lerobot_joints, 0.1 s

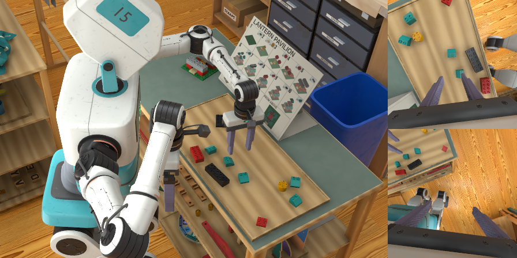R joints 134 67 -84 131 -44 111 -106, 239 -260 1063, 0 0 -100, 0 -100 0, 128. L joints 89 26 -90 92 89 -90 -6, 475 92 835, 0 0 -100, -96 -30 0, 55. Torso joints 278. Base. Camera 251 -1136 2146, 4 71 -70, 100 -2 3
{"right_j1.pos": 134.1, "right_j2.pos": 67.2, "right_j3.pos": -84.4, "right_j4.pos": 130.8, "right_j5.pos": -44.3, "right_j6.pos": 111.1, "right_j7.pos": -106.5, "right_grip.pos": 100, "left_j1.pos": 88.6, "left_j2.pos": 25.9, "left_j3.pos": -89.7, "left_j4.pos": 92.4, "left_j5.pos": 88.8, "left_j6.pos": -89.8, "left_j7.pos": -6.3, "left_grip.pos": 43, "t1.pos": 278.3, "forward.pos": 0.0, "left.pos": 0.0, "turn_left.pos": 0.0}

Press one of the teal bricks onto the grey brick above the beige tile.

{"right_j1.pos": 134.1, "right_j2.pos": 67.3, "right_j3.pos": -84.4, "right_j4.pos": 130.9, "right_j5.pos": -44.3, "right_j6.pos": 111.1, "right_j7.pos": -106.5, "right_grip.pos": 100, "left_j1.pos": 87.5, "left_j2.pos": 16.9, "left_j3.pos": -89.6, "left_j4.pos": 84.7, "left_j5.pos": 87.5, "left_j6.pos": -89.2, "left_j7.pos": -7.5, "left_grip.pos": 43, "t1.pos": 278.3, "forward.pos": 0.0, "left.pos": 0.0, "turn_left.pos": 0.0}
